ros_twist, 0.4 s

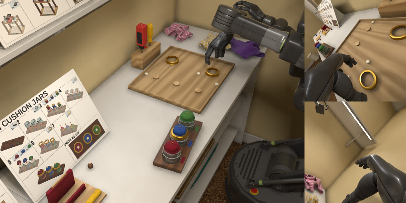R 412 -323 181, 89 -22 -41, 44 9 90, 96, tips 15 -12 123, 21 106 124, 4 106 125, -13 107 122, -28 104 102. L 426 10 93, -2 0 -100, -46 -89 1, 85, tips 15 3 124, 24 -97 125, 7 -97 125, -10 -40 66, -21 -39 60. Base. Camera 44 1491 1025, 34 -70 -63, -90 -44 0

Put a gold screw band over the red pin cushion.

right_twist: {linear: {x: 0.000, y: 0.000, z: 0.000}, angular: {x: 0.00, y: 0.00, z: 0.00}}
right_gripper: {position: 0.096}
right_thumb: {thumb_x: 0.000, thumb_y: 0.000, thumb_z: 0.000}
right_index: {index_x: 0.000, index_y: 0.000, index_z: 0.000}
right_middle: {middle_x: 0.000, middle_y: 0.000, middle_z: 0.000}
right_ring: {ring_x: 0.000, ring_y: 0.000, ring_z: 0.000}
right_little: {little_x: 0.000, little_y: 0.000, little_z: 0.000}
left_twist: {linear: {x: 0.000, y: -0.001, z: -0.012}, angular: {x: 0.00, y: 0.00, z: 0.00}}
left_gripper: {position: 0.085}
left_thumb: {thumb_x: 0.000, thumb_y: 0.000, thumb_z: 0.000}
left_index: {index_x: 0.000, index_y: 0.000, index_z: 0.000}
left_middle: {middle_x: 0.000, middle_y: 0.000, middle_z: 0.000}
left_ring: {ring_x: 0.000, ring_y: 0.000, ring_z: 0.000}
left_little: {little_x: 0.000, little_y: 0.000, little_z: 0.000}
cmd_vel: {linear: {x: 0.000, y: 0.000}, angular: {z: 0.000}}
